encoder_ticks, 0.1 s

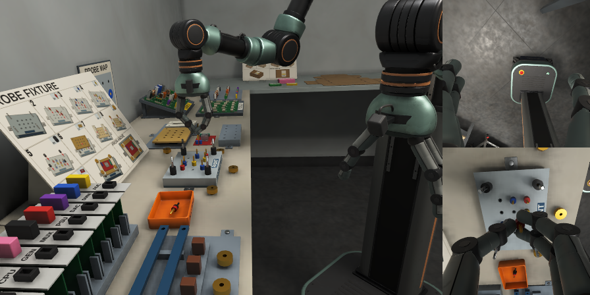R joints 20 10 84 10 -105 -138, 522 -305 118, -1 0 -100, -74 68 1, 0, tips 0 -8 145, 12 8 146, -12 6 145. L joints 13 -10 93 -10 -106 89, 484 183 114, 0 0 -100, 0 -100 0, 126, tips 0 75 145, 12 -74 147, -12 -74 147. Torso joints 880. Base. Camera 941 364 348, -56 -75 -35, -79 61 -5
2279,2164,3003,2162,858,473,0,0,-8,145,12,8,146,-12,6,145,2197,1940,3111,1938,837,3065,126,0,75,145,12,-74,147,-12,-74,147,880,0,0,2048

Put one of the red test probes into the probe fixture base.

2302,2143,2918,2137,926,464,0,0,-3,142,12,3,145,-12,4,145,2195,1939,3114,1937,836,3065,126,0,75,145,12,-74,147,-12,-74,147,880,0,0,2048
